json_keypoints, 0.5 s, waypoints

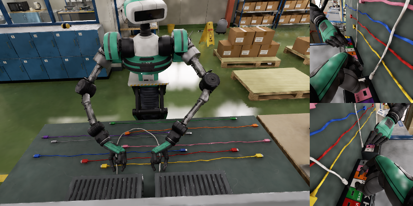R 602 -151 64, 70 0 -72, 1 100 0, 12, tips 15 28 124, 15 66 126, 6 44 74, -10 41 66, -21 39 59. L 596 46 44, 71 -4 -70, 6 100 0, 18, tips 15 -25 125, 15 -71 126, 6 -44 74, -10 -41 66, -21 -40 59. Base. Camera 1079 38 795, -81 0 -59, 2 100 -3
{"right": {"points": [518.5, -151.3, 149.5, 602.2, -167.6, 63.6, 602.4, -135.4, 63.7], "thumb": [14.7, 27.6, 123.9], "index": [15.3, 65.9, 125.6], "middle": [6.5, 43.7, 74.3], "ring": [-10.2, 40.5, 65.7], "little": [-21.2, 39.1, 59.4]}, "left": {"points": [510.7, 50.7, 128.6, 596.9, 64.9, 44.3, 594.9, 27.4, 44.2], "thumb": [15.3, -24.8, 124.6], "index": [15.4, -70.8, 125.7], "middle": [6.4, -43.9, 74.1], "ring": [-9.5, -40.7, 66.0], "little": [-21.1, -39.6, 59.2]}, "base": [0.0, 0.0, 0.000]}

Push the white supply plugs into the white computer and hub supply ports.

{"right": {"points": [518.6, -151.5, 149.1, 602.3, -168.1, 63.2, 602.5, -135.4, 63.3], "thumb": [14.7, 27.0, 124.0], "index": [15.4, 66.7, 125.6], "ring": [-10.3, 40.5, 65.7], "little": [-21.6, 39.1, 59.5]}, "left": {"points": [525.5, 48.5, 98.8, 611.6, 62.6, 14.5, 609.6, 25.4, 14.3], "thumb": [15.6, -24.7, 124.6], "index": [15.3, -70.9, 125.7], "middle": [6.4, -43.8, 74.1], "ring": [-9.5, -40.7, 65.7], "little": [-20.9, -39.6, 58.7]}, "base": [0.1, 0.0, 0.000]}
